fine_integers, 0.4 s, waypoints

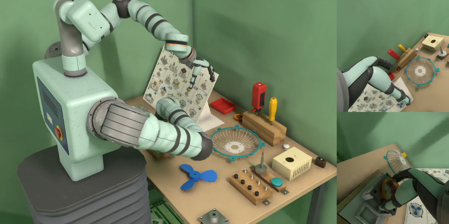R 350 141 61, 6 0 -100, -1 100 0, 66, tips 13 -1 105, 20 78 106, 5 78 105. L 467 -16 332, 0 0 -100, -100 0 0, 81, tips 13 10 103, 18 -89 104, 3 -90 105. Base. Camera -286 -1021 1006, 43 72 -54, 84 -54 -5
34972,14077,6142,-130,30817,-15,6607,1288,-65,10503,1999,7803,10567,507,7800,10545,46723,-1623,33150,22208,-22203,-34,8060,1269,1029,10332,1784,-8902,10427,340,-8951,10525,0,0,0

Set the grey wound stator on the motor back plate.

34969,14062,5314,-74,30813,-20,5113,1384,2963,10315,1917,6212,10565,543,6193,10344,46687,-1624,33165,22214,-22213,-43,8060,1269,1029,10332,1784,-8902,10427,339,-8951,10525,14,-9,4
